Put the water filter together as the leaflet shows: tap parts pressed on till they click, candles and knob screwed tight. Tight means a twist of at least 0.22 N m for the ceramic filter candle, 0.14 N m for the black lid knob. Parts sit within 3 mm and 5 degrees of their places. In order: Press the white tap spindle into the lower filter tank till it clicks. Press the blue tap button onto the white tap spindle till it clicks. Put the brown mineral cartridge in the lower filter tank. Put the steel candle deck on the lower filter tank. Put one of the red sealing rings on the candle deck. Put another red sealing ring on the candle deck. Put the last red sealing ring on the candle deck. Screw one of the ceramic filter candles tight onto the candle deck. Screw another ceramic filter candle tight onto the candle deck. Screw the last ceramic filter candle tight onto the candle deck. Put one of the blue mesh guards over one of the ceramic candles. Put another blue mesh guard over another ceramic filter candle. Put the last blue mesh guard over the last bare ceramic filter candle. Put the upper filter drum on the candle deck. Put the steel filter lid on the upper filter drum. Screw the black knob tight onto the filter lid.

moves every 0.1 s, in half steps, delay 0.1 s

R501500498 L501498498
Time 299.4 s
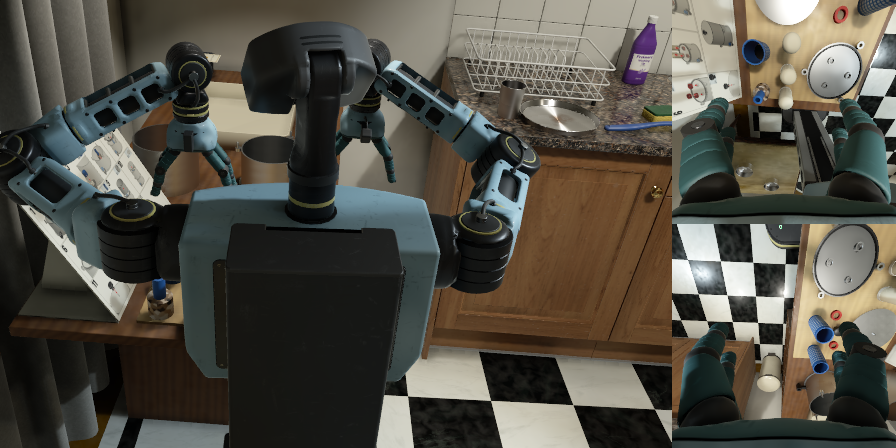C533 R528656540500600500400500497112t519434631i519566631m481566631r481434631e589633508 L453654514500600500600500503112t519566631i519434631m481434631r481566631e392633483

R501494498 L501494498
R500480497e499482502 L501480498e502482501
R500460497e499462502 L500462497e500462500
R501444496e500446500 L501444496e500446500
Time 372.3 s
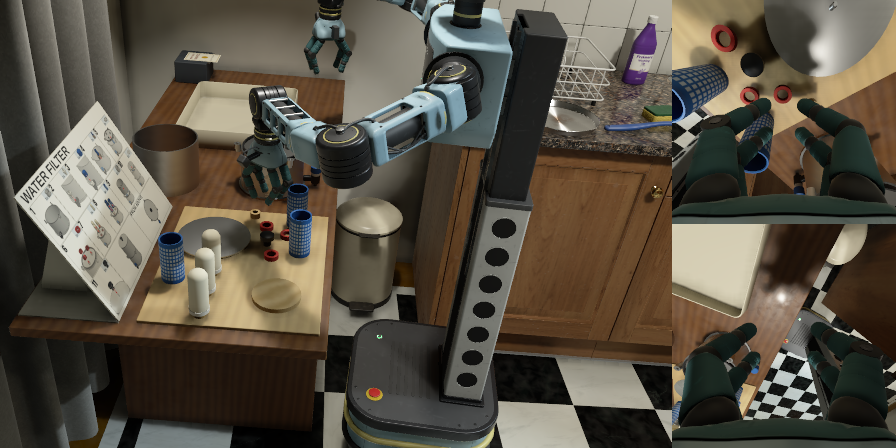C533 R514660697500600499593500537055t518464631i519536631m481536631r481464631e576619740 L481695580500600500419500559026t518521631i519479631m481479631r481521631e520634514

R503498500
hold
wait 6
L501520498
L504540498
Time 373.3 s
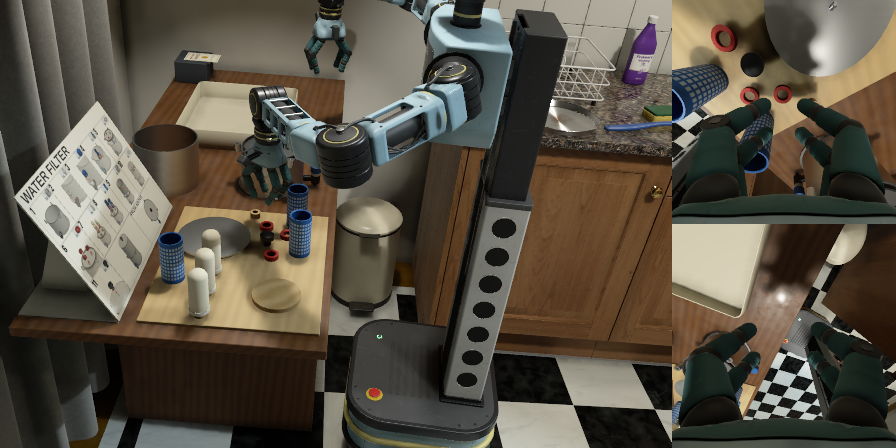C533 R514660697500600499593500537055t518464631i519536631m481536631r481464631e576619740 L481695580500600500419500559026t518521631i519479631m481479631r481521631e520634514

L504560498
L505568497
L504570498
L504568498
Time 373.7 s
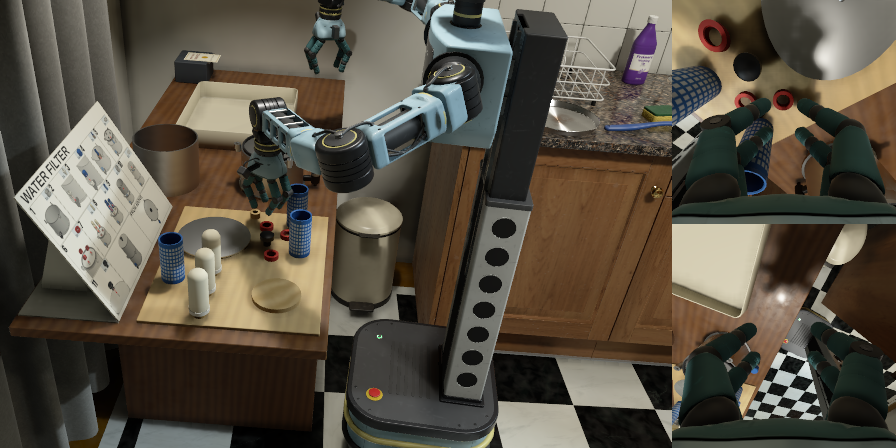C533 R514660697500600499593500537055t518464631i519536631m481536631r481464631e576619740 L482703580500600500419500559026t518521631i519479631m481479631r481521631e520637514

L504558498
L504544498
L501526498
hold
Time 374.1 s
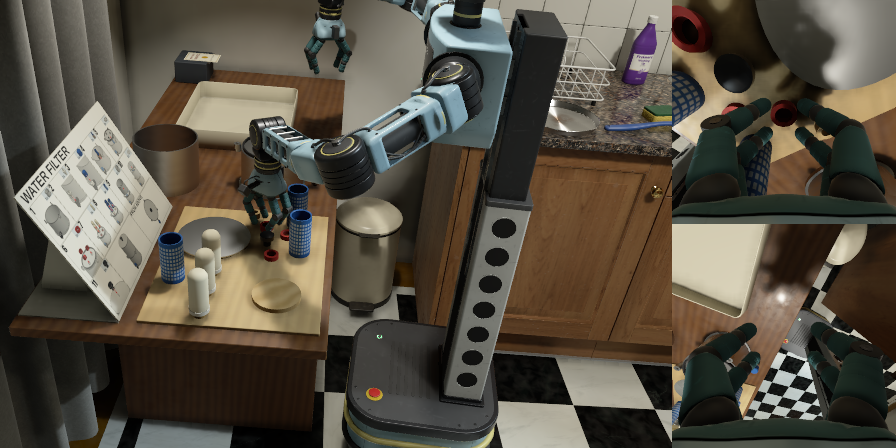C533 R514660697500600499593500537055t518464631i519536631m481536631r481464631e576619740 L482713580500600500419500559026t518521631i519479631m481479631r481521631e521641516

L501504498
Lt500495500i500505500m500505500r500495500
hold
Li500505500m500505500r500495500
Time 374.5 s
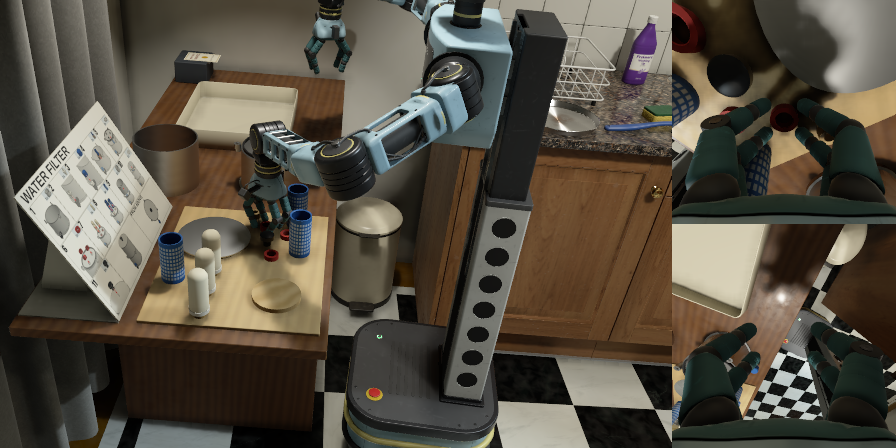C533 R514660697500600499593500537055t518464631i519536631m481536631r481464631e576619740 L482715580500600500419500559026t518521631i519479631m481479631r481521631e521642516

Lt500495500i500505500m500505500r500495500
Lt500495500i500505500m500505500r500495500
Lt500495500i500505500m500505500r500495500
Lt500495500i500505500m500505500r500495500
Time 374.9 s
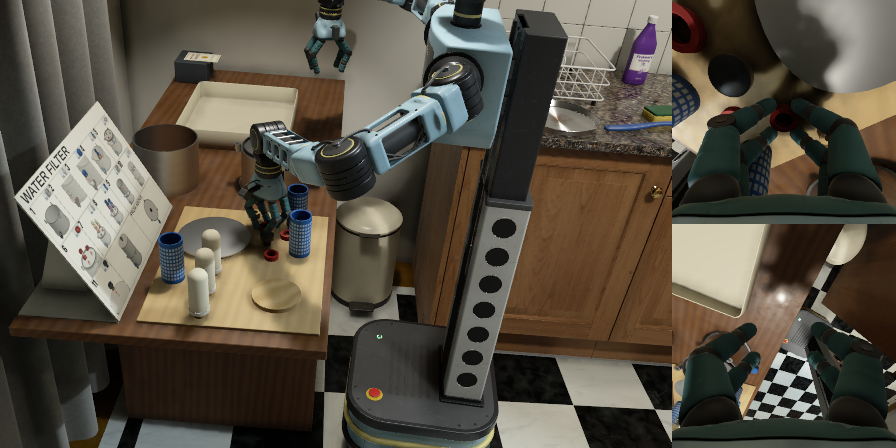C533 R514660697500600499593500537055t518464631i519536631m481536631r481464631e576619740 L482715580500600500419500559013t518514631i519485631m481486631r481514631e521642516

Lt500501500i500505500m500501500r500495500
Lt500498499i500504498m500505498r500496498
Lt500497498i500506497m500507497r500495497
Li500505497
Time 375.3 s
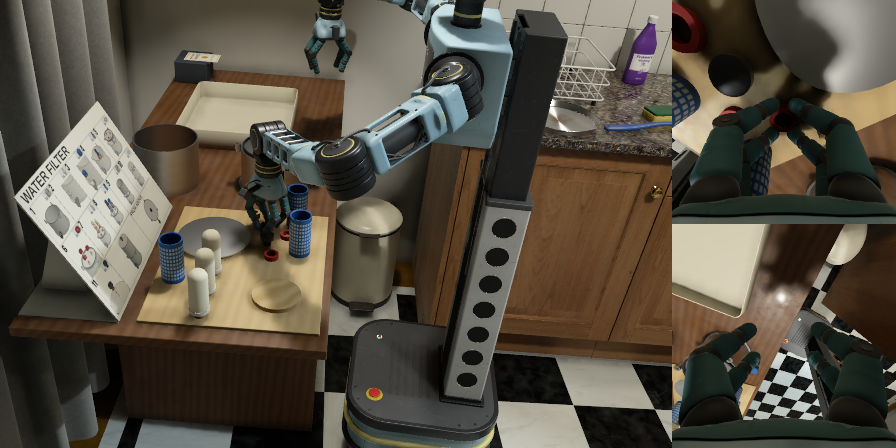C533 R514660697500600499593500537055t518464631i519536631m481536631r481464631e576619740 L482715580500600500419500559008t519512631i519488632m481487632r481511632e521642516

Li500504498m500505498
hold
hold
L501476498
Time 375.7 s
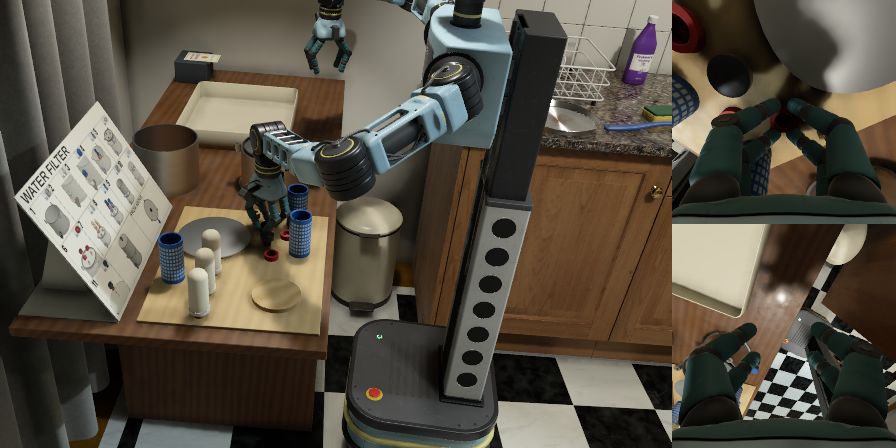C533 R514660697500600499593500537055t518464631i519536631m481536631r481464631e576619740 L482715580500600500419500559006t519511630i519489630m481489631r481510630e521642516

L501452498
L500420500
L502400501498498499500e492458491
L501388508498494499500
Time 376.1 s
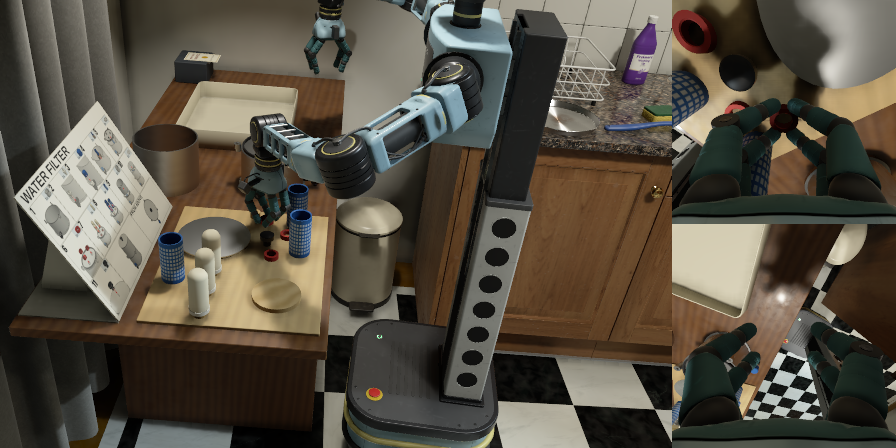C533 R514660697500600499593500537055t518464631i519536631m481536631r481464631e576619740 L482710580500600500419499559006t519511630i519489630m481489631r481510630e521640515

L500386521498488499500
L497402550498474499500
L494420581500456500500
L491446613500438500500
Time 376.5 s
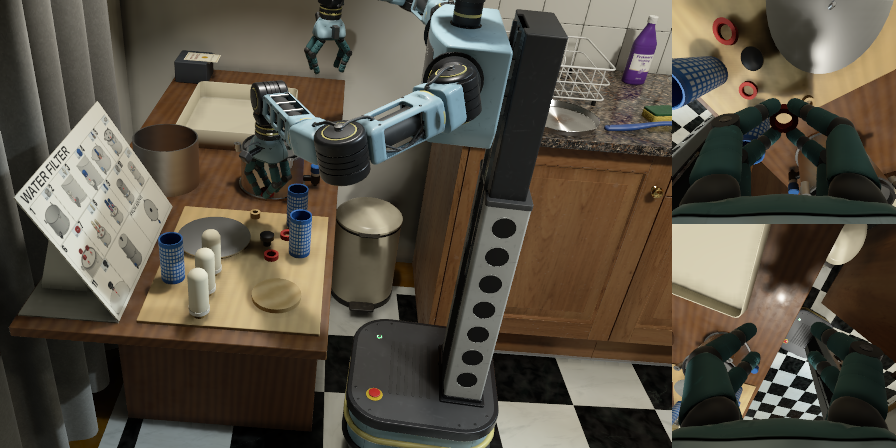C533 R514660697500600500593500537055t518464631i519536631m481536631r481464631e576619740 L482691583499600500416500554006t519511630i519489630m481489631r481510630e518633515

L487464633500426500500
L487480646500420500500
L487490651500416500500
L489496653502414501500
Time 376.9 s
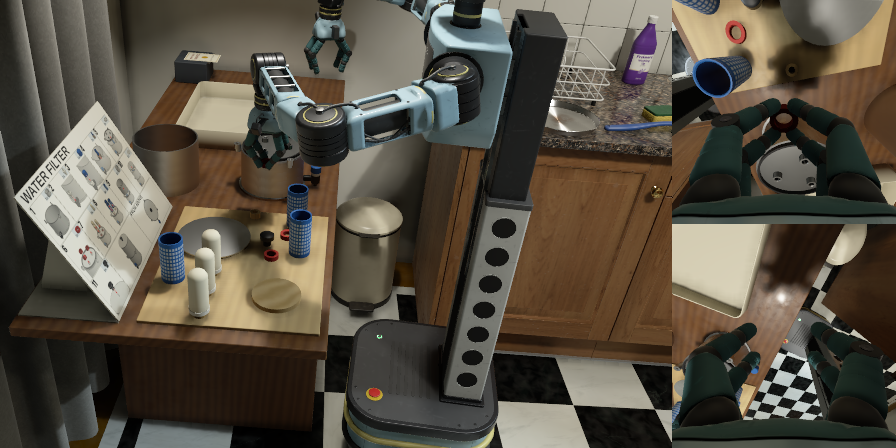C533 R514660697500600500593500537055t518464631i519536631m481536631r481464631e576619740 L479684603500600499402500518006t519511630i519489630m481489631r481510630e509633533

L488498650502416501500
L488500642503422503500
L489500627503430503500
L493500601502442504500
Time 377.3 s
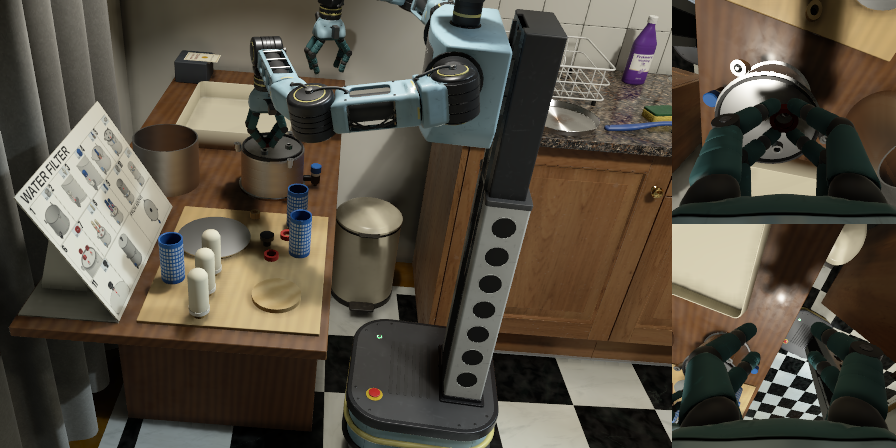C533 R514660697500600500593500537055t518464631i519536631m481536631r481464631e576619740 L477683628501600499404501471006t519511630i519489630m481489631r481510630e505633557

L496500573502456504500
L499500541
L499500517502488501500
hold
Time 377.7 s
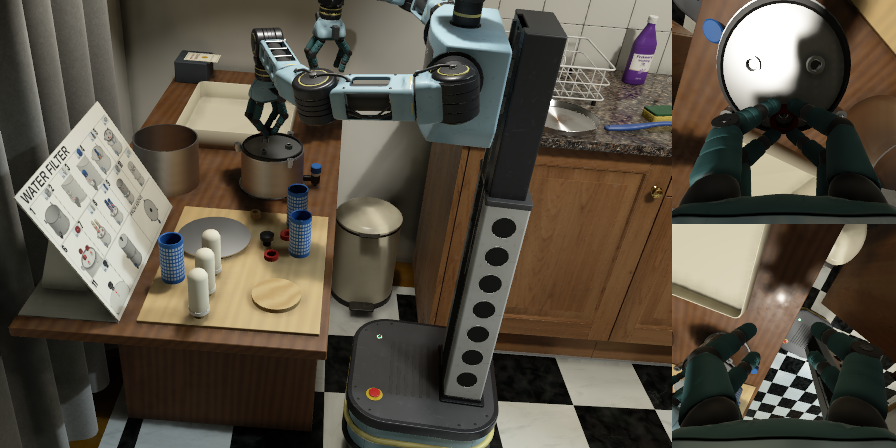C533 R514660697500600499593500537055t518464631i519536631m481536631r481464631e576619740 L477684642501600499415500447006t519511630i519489630m481489631r481510630e507632572

hold
L501498498502500501500
hold
hold
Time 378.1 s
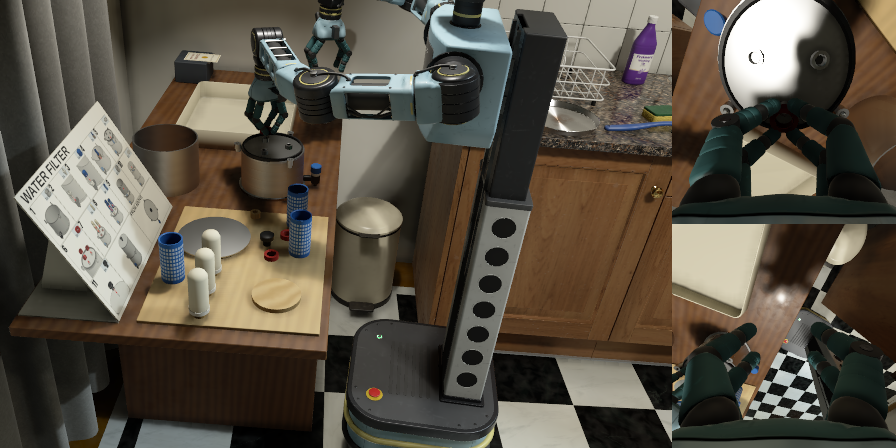C533 R514660697500600499593500537055t518464631i519536631m481536631r481464631e576619740 L476684643500600500417500444006t519511630i519489630m481489631r481510630e508632573

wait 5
L501506496
L501514496
L500522494
L501524496
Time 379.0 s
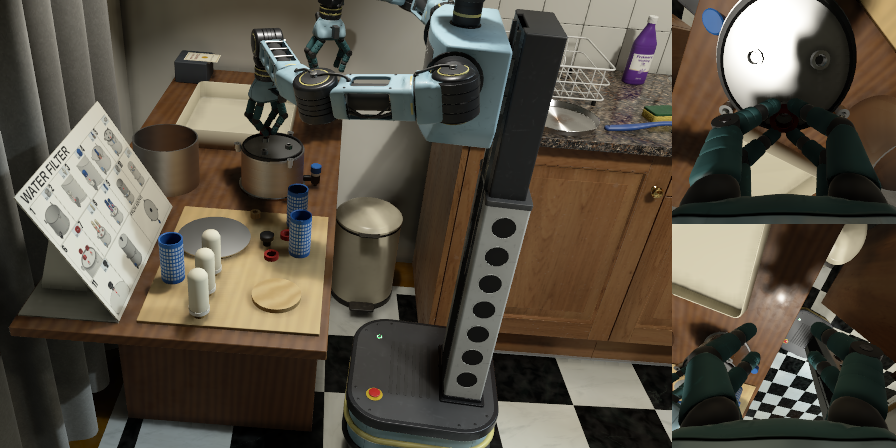C533 R514660697500600499593500537055t518464631i519536631m481536631r481464631e576619740 L476684643500600500417500444006t519511630i519489630m481489631r481510630e508632573

L501526496
L503526497
L503518497
hold
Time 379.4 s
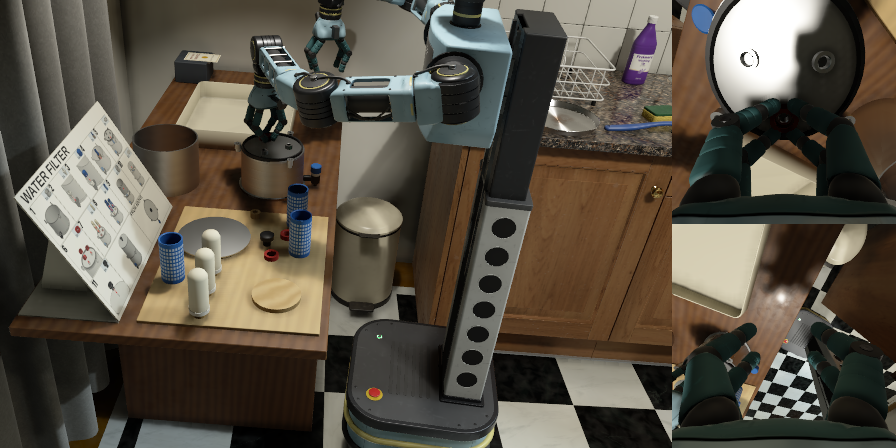C533 R514660697500600499593500537055t518464631i519536631m481536631r481464631e576619740 L476689643500600500417500444006t519511630i519489630m481489631r481510630e508634573

hold
Li501503499m501503499r501497499
Lt500499500i500501500m500501500r500499500
Lt500501500i500499500m500499500r500501500
Lt500503500i500496500m500496500r500503500
Lt500506500i500494500m500494500r500505500
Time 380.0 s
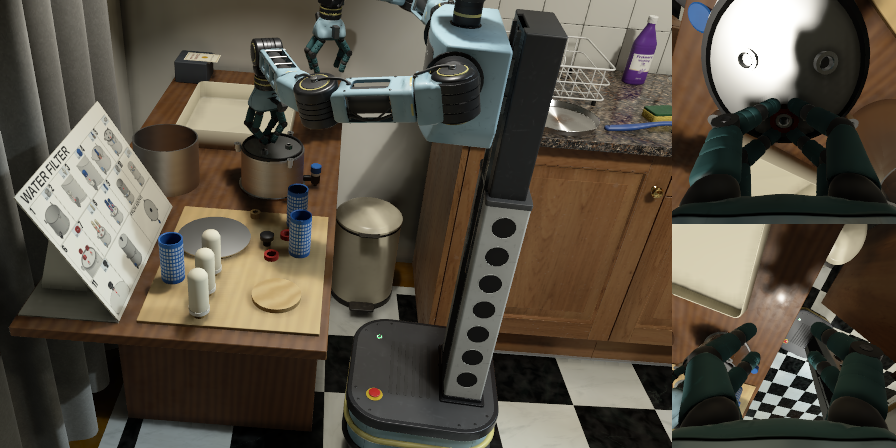C533 R514660697500600499593500537055t518464631i519536631m481536631r481464631e576619740 L476690643500600500417500444007t519512630i519488630m481489631r481511630e508635573

Lt500509500i500491500m500491500r500509500
Lt500509501i500491501m500490501r500510501
Lt499508501i500492501m500491501r500510501
L503498497i500494501m500493501r500508501
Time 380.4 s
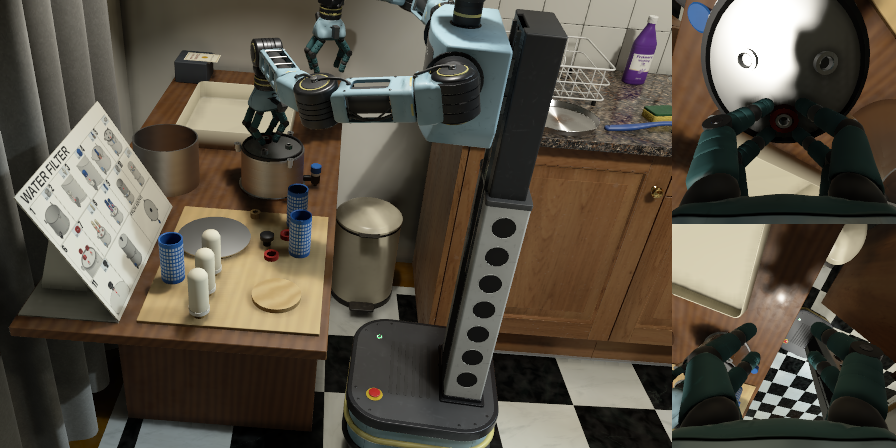C533 R514660697500600499593500537055t518464631i519536631m481536631r481464631e576619740 L476690643500600500417500444023t519520630i519481630m481481630r481519630e508635573

L503480497m500496500r500504500
L502462491500502500500t500497499i500505499m500505499r500494499
L510452464500510500500t500495499i500508498m500508498r500491498
L521458429500522500500i500507499m500507499r500493499
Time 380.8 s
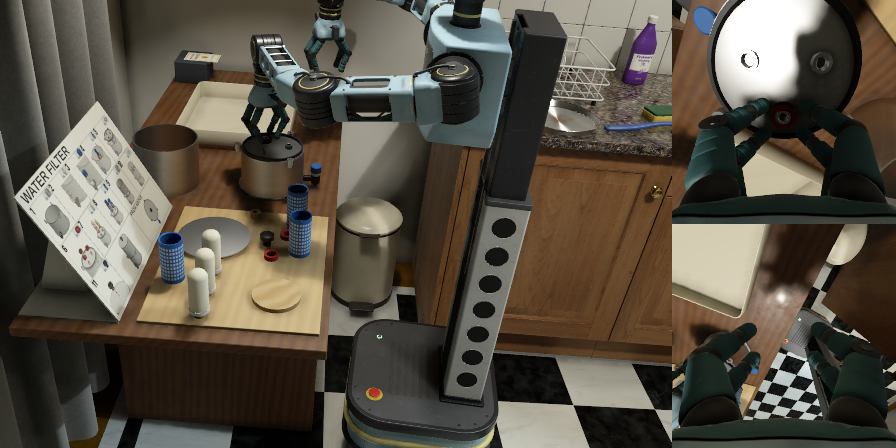C533 R514660697500600499593500537055t518464631i519536631m481536631r481464631e576619740 L476686642500600500417500445027t518522631i519479631m481479630r481521631e508634573

L531474392500532500500t500499500i500501500m500501500r500499500
L536488371500538500500t500502501i500496501m500496501r500504501
L541502359498542499500
L543508353498544499500r500504501
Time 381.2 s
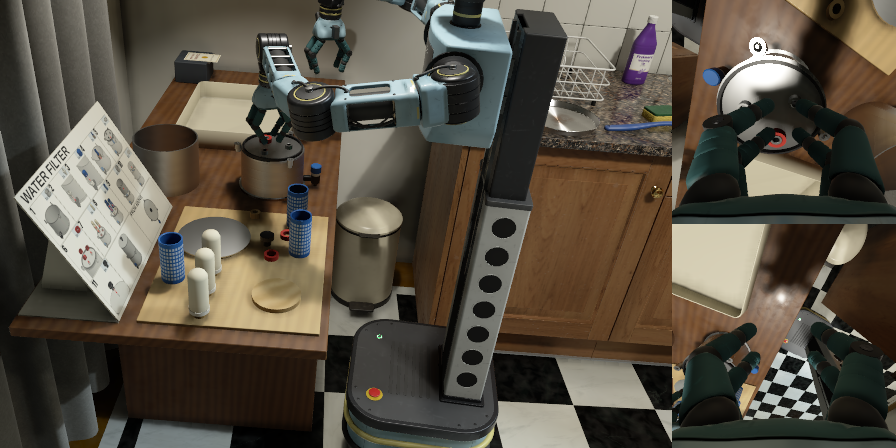C533 R514660697500600499593500537055t518464631i519536631m481536631r481464631e576619740 L480682626499600501408499460023t518520631i519481630m481481630r481518630e505633556

L543512350497546497500
L543514350498546496500
L543514350498544496500
L543514350497544497500
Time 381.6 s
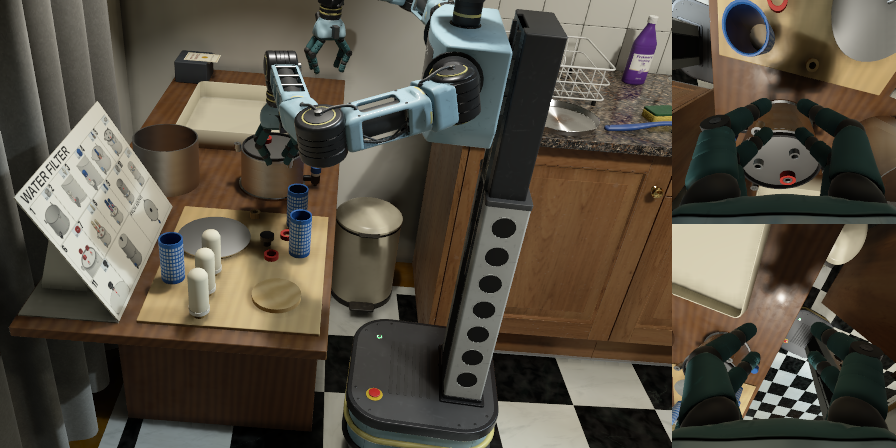C533 R514660697500600499593500537055t518464631i519536631m481536631r481464631e576619740 L486684602499600501401499485026t518521631i519479631m481479631r481521631e510634532

L541514359498542499500
L538514372498538499500
L531510398498532499500
L523508423497524497500
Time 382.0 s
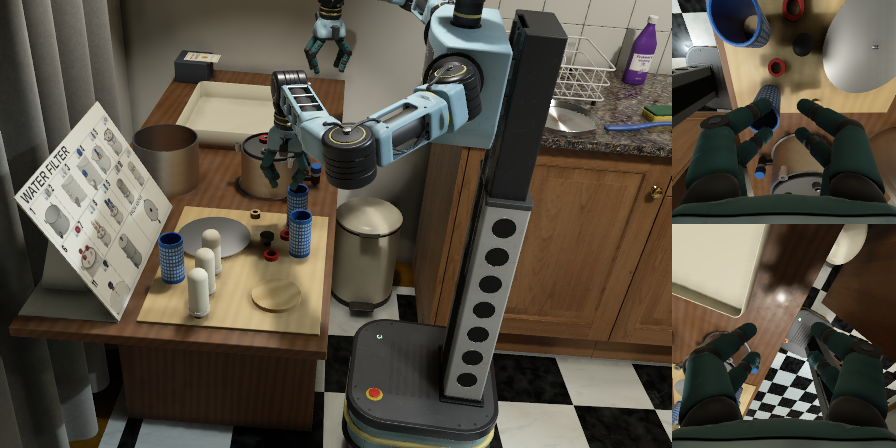C533 R514660697500600499593500537055t518464631i519536631m481536631r481464631e576619740 L492686579499600501400499508026t518521631i519479631m481479631r481521631e522633511

L515504455
L508502478498506499500
hold
hold
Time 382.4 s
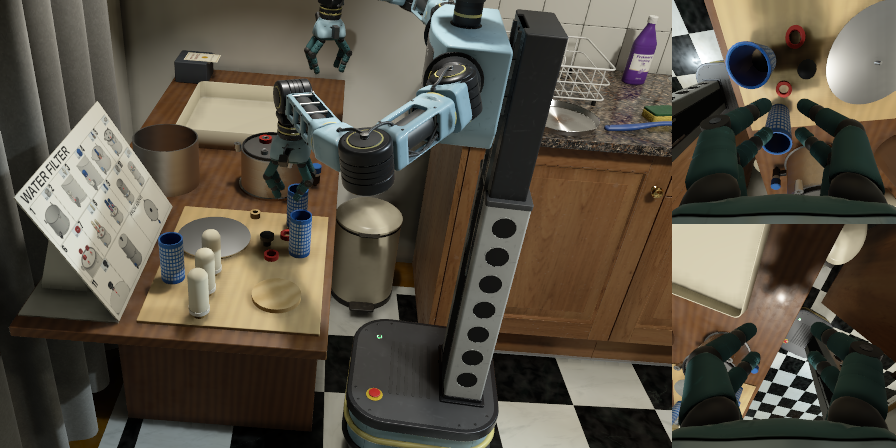C533 R514660697500600499593500537055t518464631i519536631m481536631r481464631e576619740 L494687572500600500401500516026t518521631i519479631m481479631r481521631e529631504

hold
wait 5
L499496492494476498500t500505500i500494500m500495500r500505500
L499494483488450495500t500517500i500483500m500483500r500517500
L498490475484426494500t500528500i500472500m500472500r500528500
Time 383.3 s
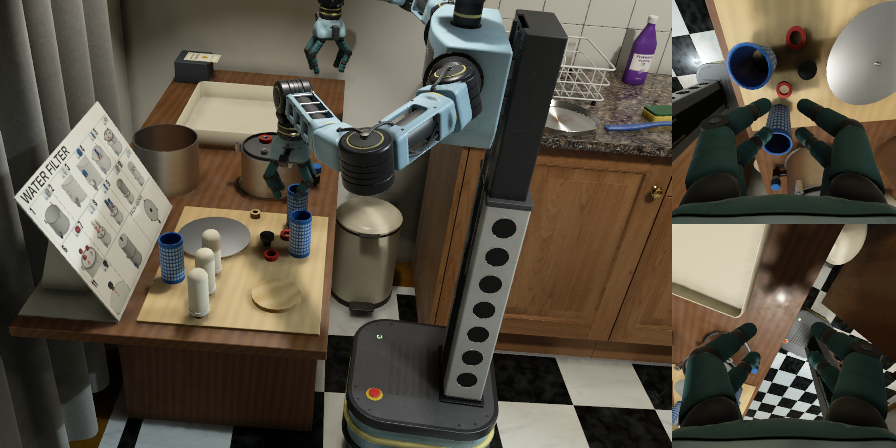C533 R514660697500600500593500537055t518464631i519536631m481536631r481464631e576619740 L494687571500600499401500513027t518522631i519478631m481478631r481522631e529631504

L496490471480416496500t500526500i500473500m500472500r500527500
L496490468476410498500m500481500
L496490468474408499500e484494513
L497492469472408502500
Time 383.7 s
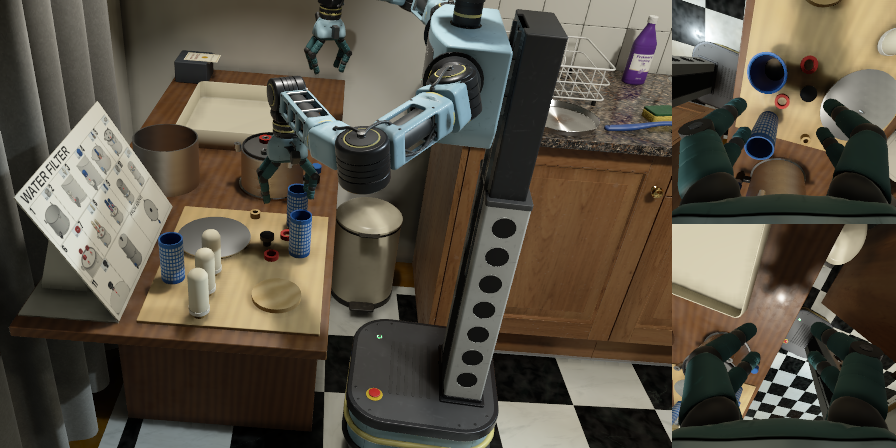C533 R514660697500600500593500537055t518464631i519536631m481536631r481464631e576619740 L493686567505599490405502469084t518551632i519451631m481451631r481549632e527631505

L497496469472408505500
L497506469471410507500
L498520472471416510500r500501500
L500540479478440508500
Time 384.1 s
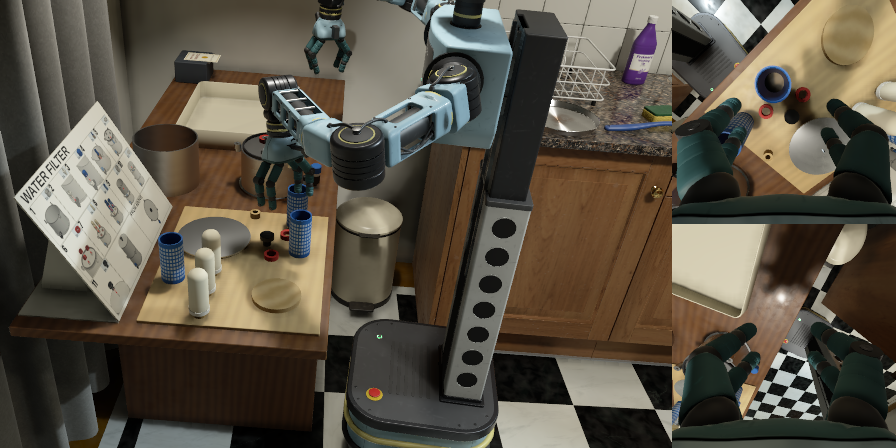C533 R514660697500600500593500537055t518464631i519536631m481536631r481464631e576619740 L493685562511597479434492426089t518553631i519448631m481447631r481552631e525631507

L500558487
L502570494
L501572498499496502500
L503568500
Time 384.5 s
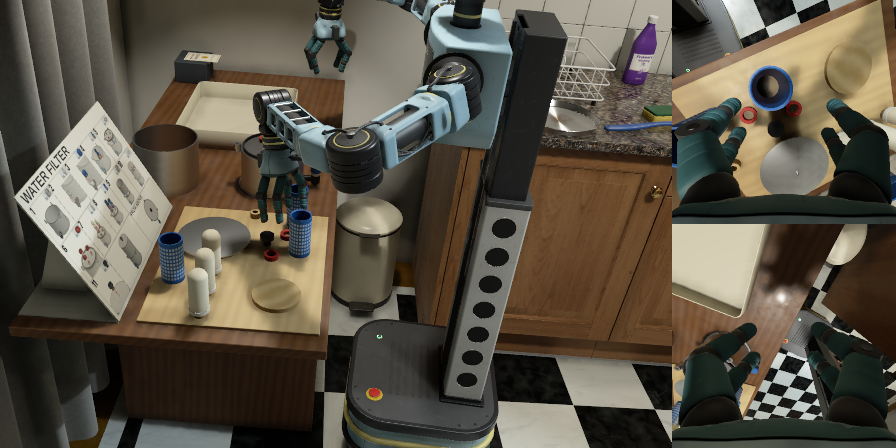C533 R514660697500600500593500537055t518464631i519536631m481536631r481464631e576619740 L492693559515595473456482412089t518553631i519448631m481447631r481553631e524634509

L503560500
L501540498
hold
L501506498
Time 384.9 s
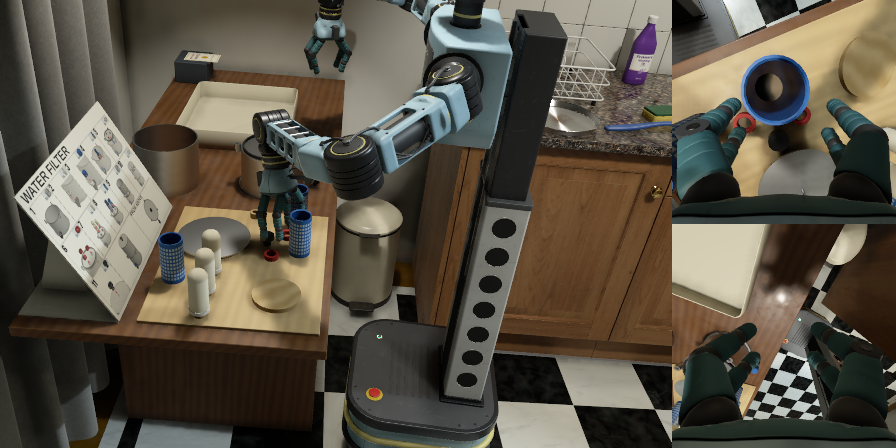C533 R514660697500600500593500537055t518464631i519536631m481536631r481464631e576619740 L492704559515595473456482412089t518553631i519448631m481447631r481553631e524638510

hold
hold
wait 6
L501510498
L500522500
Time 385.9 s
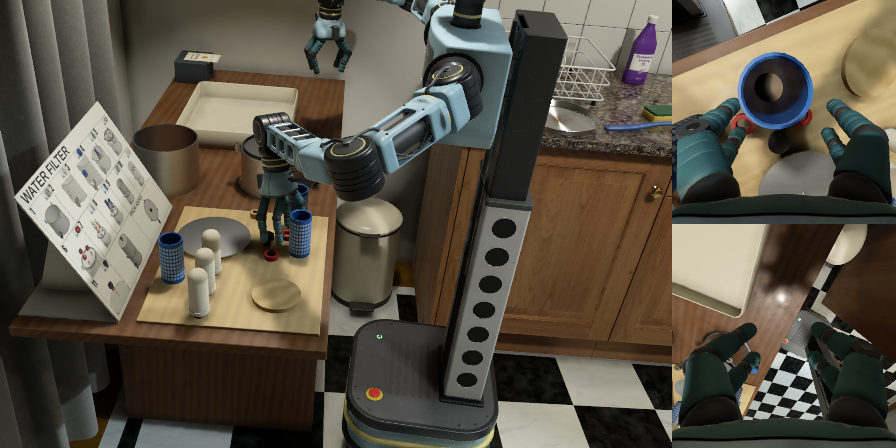C533 R514660697500600499593500537055t518464631i519536631m481536631r481464631e576619740 L492705559515595473456482412089t518553631i519448631m481447631r481553631e525638510

L500528500
L502526501
L503522500
L500520500
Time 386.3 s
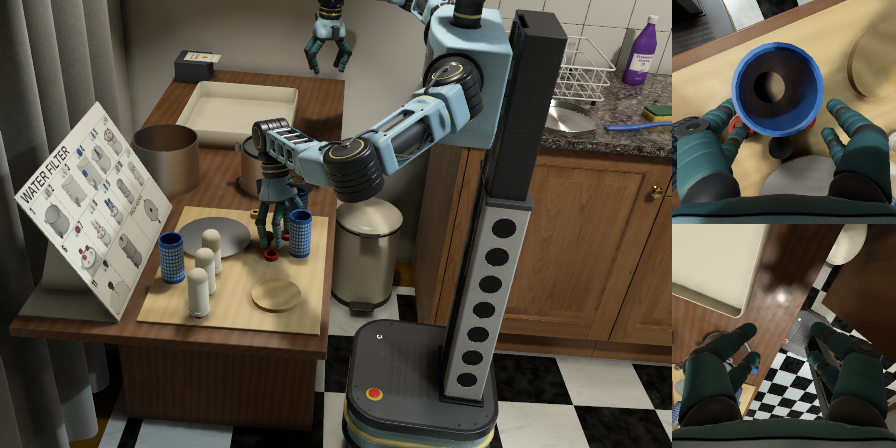C533 R514660697500600500593500537055t518464631i519536631m481536631r481464631e576619740 L492708559515595473456482412089t518553631i519448631m481447631r481553631e524640510

L490514499
L477506502
L469502505
L465500507
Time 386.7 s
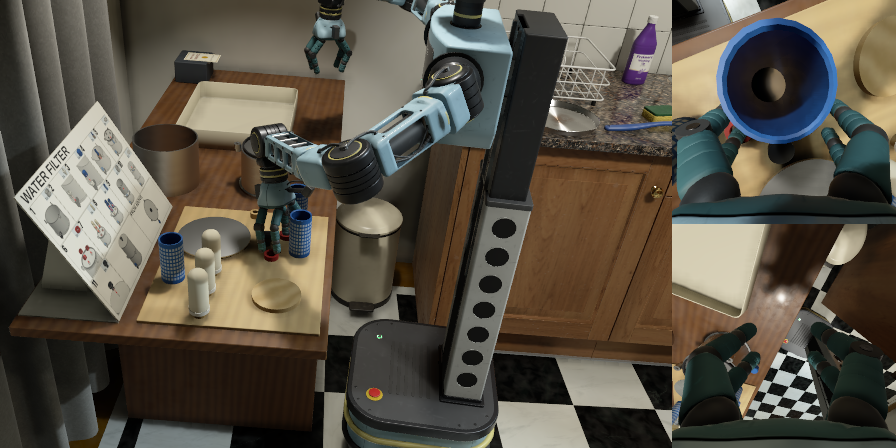C533 R514660697500600500593500537055t518464631i519536631m481536631r481464631e576619740 L491711559515595473456482412089t518553631i519448631m481447631r481553631e524641512

L464498506
L468498504
L477498502
hold
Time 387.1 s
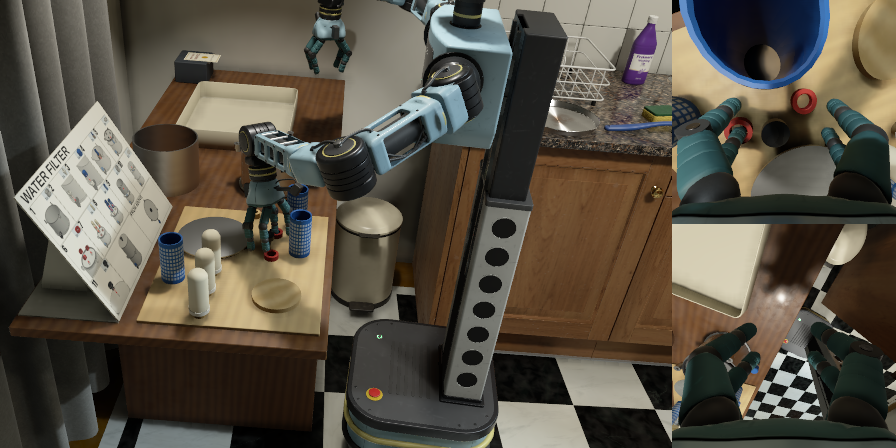C533 R514660697500600500593500537055t518464631i519536631m481536631r481464631e576619740 L485711560515595473456482412089t518553631i519448631m481447631r481553631e521641515

hold
hold
hold
hold
L501482498
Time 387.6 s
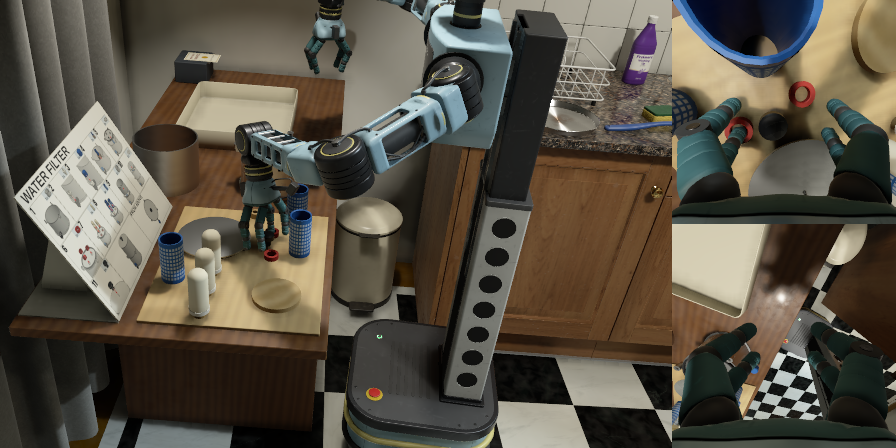C533 R514660697500600500593500537055t518464631i519536631m481536631r481464631e576619740 L483711560515595473456482412089t518553631i519448631m481447631r481553631e521641516

L501460498500502500500
L502436501501506498500
L503420505505516497500t500495500i500506500m500506500r500495500
L504410514515542494500t500489500i500512500m500512500r500489500e500460484
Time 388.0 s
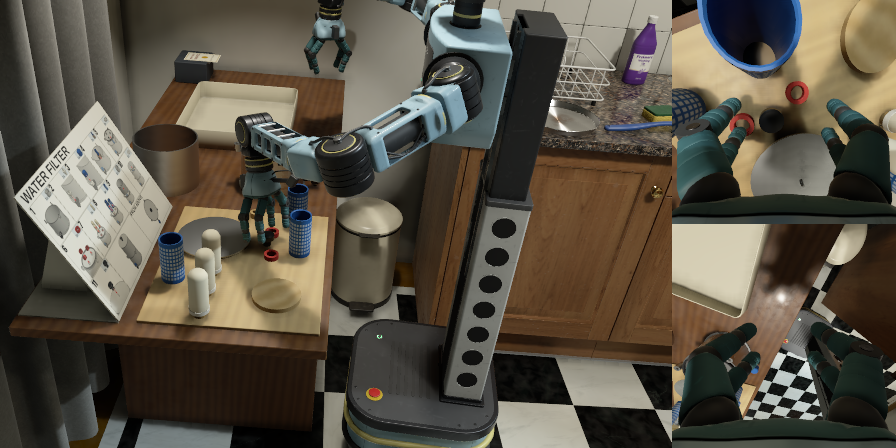C533 R514660697500600499593500537055t518464631i519536631m481536631r481464631e576619740 L483704560514595473455482413089t518552631i519448631m481447631r481553631e521639515

L506408524525570492500t500489500i500512500r500489500
L508420531531594492500t500489500i500512500m500511500r500489500
L510436535532606493500t500489500i500512500m500511500r500489500
L510452537531612495500t500488500i500512500m500512500r500488500
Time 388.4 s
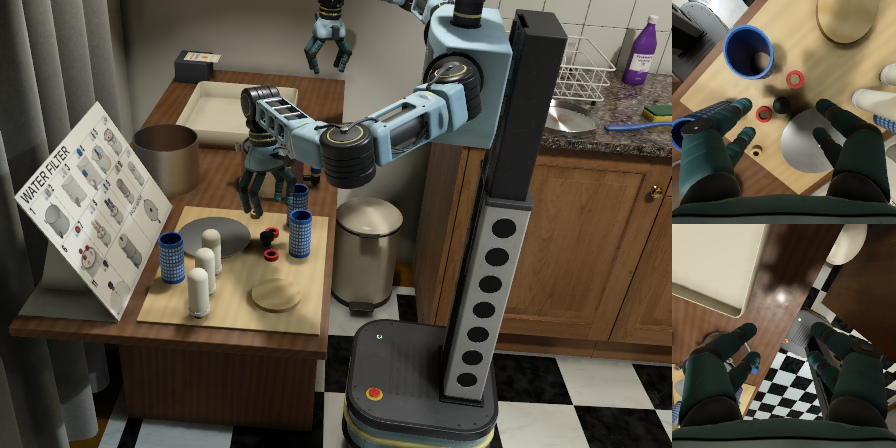C533 R514660697500600499593500537055t518464631i519536631m481536631r481464631e576619740 L484690565509598482424495436063t518539631i519461631m481460631r481541631e521633512

L509466536530614499500t500494500i500505500m500511500r500488500
L509488536527610502500t500495500i500505500m500505500r500495500
L507514532525600505500t500499500i500501500m500501500
L508534522516570506500t500495499i500507499m500505499r500495499
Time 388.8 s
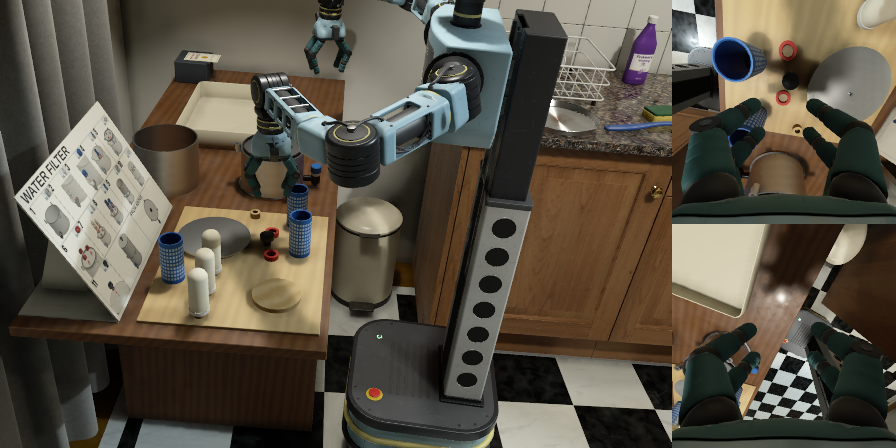C533 R514660697500600499593500537055t518464631i519536631m481536631r481464631e576619740 L485686571502600495400502494045t518530631i519469631m481470631r481530631e523631509

L505544512t500498500i500503500m500502500r500498500
L505534504504514501500t500496499i500505499m500506499r500494499
Lt500501500i500499500m500499500r500499500
L501506498t500501500i500499500m500499500r500501500
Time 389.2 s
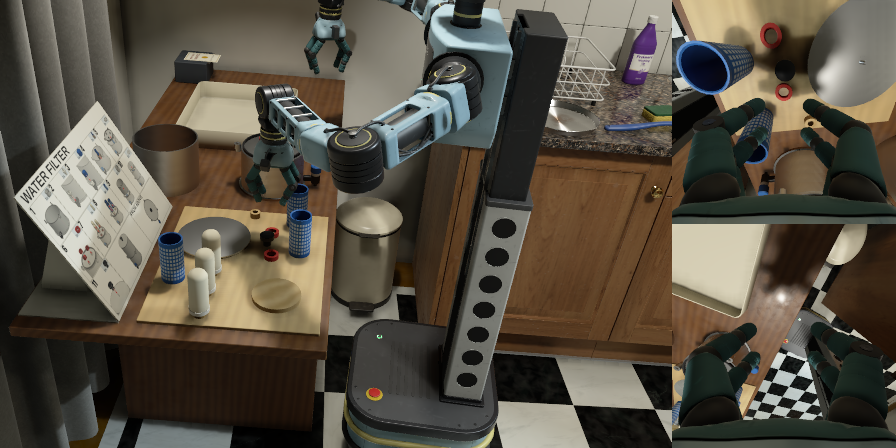C533 R514660697500600499593500537055t518464631i519536631m481536631r481464631e576619740 L485692573500600500402500518037t518527631i519473631m481474631r481527631e525633508

Lr500502500
hold
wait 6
L503522500500504500500t500495500i500504500m500505500r500495500
L503544500500508500500
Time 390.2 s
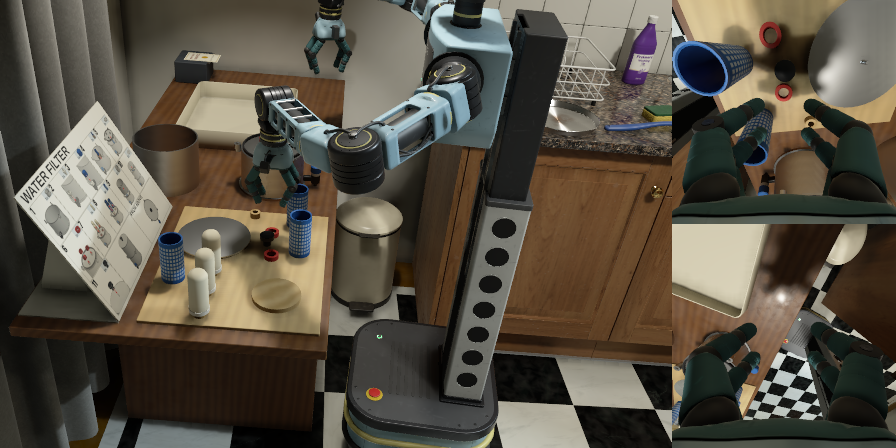C533 R514660697500600499593500537055t518464631i519536631m481536631r481464631e576619740 L485692573500600500402500517040t518528631i519472631m481472631r481528631e525633508

L503566500499512502500t500495500i500504500
L503576500499512502500t500496500i500504500m500504500r500496500
L504580498m500504499r500496499
L504578498t500496499i500506499m500506499r500494499
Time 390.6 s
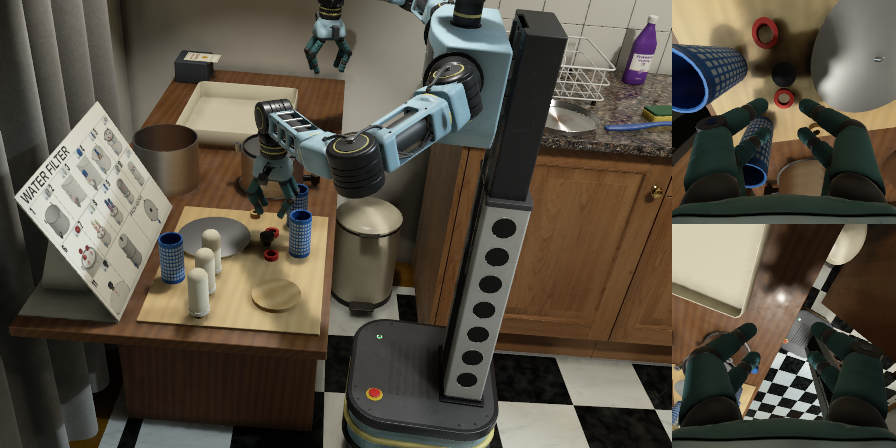C533 R514660697500600500593500537055t518464631i519536631m481536631r481464631e576619740 L485701573500600500403500523030t518522631i519476631m481477631r481523631e525637509

L503566500t500499500i500502500m500502500r500498500
L503550500m500499501r500500501
L503530500t500501501i500499501
L501514498e497496500
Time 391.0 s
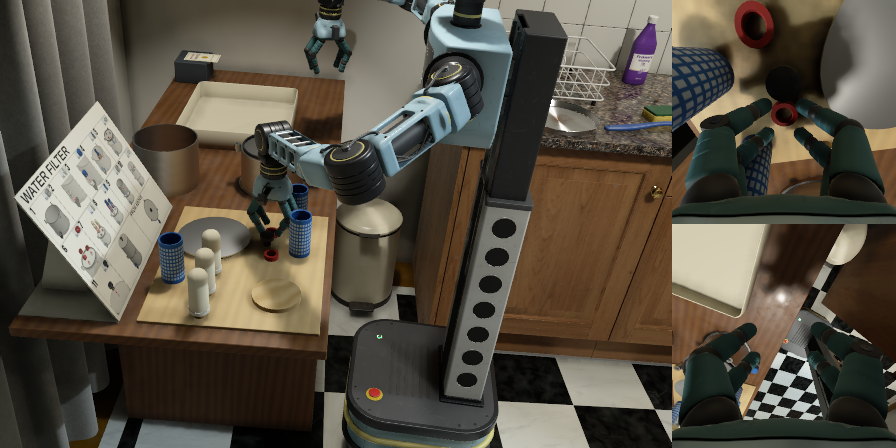C533 R514660697500600500593500537055t518464631i519536631m481536631r481464631e576619740 L485712573500600499403501524024t518520631i519480630m481481630r481520630e525641510

Le497494500
L501500498t500494500i500505500m500505500r500495500
hold
Lt500494500i500505500m500506500r500495500
